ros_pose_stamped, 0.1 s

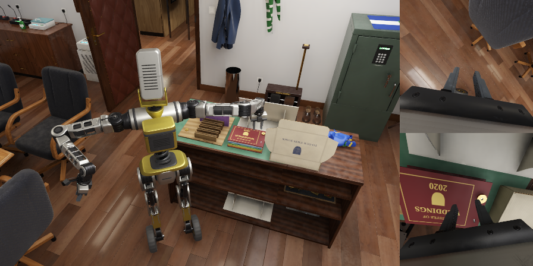R 119 -702 920, -6 -2 -100, -20 -98 4, 40. L -210 485 970, 5 46 -89, 99 8 9, 33. Base. Camera -1320 79 2170, 75 -19 -63, -26 -97 -2
right_pose: {position: {x: 0.1195, y: -0.7019, z: 0.9200}, orientation: {x: 0.994, y: -0.101, z: -0.031, w: 0.015}}
right_gripper: {position: 0.0405}
left_pose: {position: {x: -0.2097, y: 0.4847, z: 0.9705}, orientation: {x: -0.651, y: -0.720, z: -0.193, w: 0.142}}
left_gripper: {position: 0.0335}
base: {forward: 0.0000, left: 0.0000, turn_left: 0.000}

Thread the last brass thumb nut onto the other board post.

right_pose: {position: {x: 0.1384, y: -0.6602, z: 0.9280}, orientation: {x: 0.992, y: 0.110, z: -0.055, w: 0.027}}
left_pose: {position: {x: -0.2097, y: 0.4848, z: 0.9706}, orientation: {x: -0.651, y: -0.720, z: -0.193, w: 0.142}}
base: {forward: -0.0001, left: 0.0000, turn_left: 0.000}
